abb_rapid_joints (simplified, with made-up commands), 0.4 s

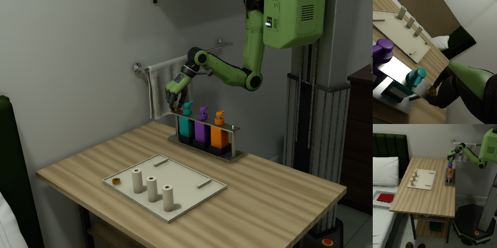R joints 2 1 124 -86 -19, 466 -174 902, 6 -22 -97, 96 27 0, 10, tips 15 29 124, 17 64 125, 7 43 68, -10 41 60. Torso joints 751. Base. Camera 1098 1278 1505, -39 -83 -40, -90 44 -5
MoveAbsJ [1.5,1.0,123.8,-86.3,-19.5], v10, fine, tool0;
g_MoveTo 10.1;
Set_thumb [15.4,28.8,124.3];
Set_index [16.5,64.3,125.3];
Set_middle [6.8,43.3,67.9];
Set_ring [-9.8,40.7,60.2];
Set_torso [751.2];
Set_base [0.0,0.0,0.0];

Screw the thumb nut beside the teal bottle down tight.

MoveAbsJ [2.4,2.7,123.3,-88.7,-0.2], v30, fine, tool0;
g_MoveTo 0.0;
Set_thumb [18.2,49.9,117.3];
Set_index [19.0,44.1,118.1];
Set_middle [6.8,43.4,63.9];
Set_ring [-9.8,42.0,56.0];
Set_base [0.1,0.0,0.0];
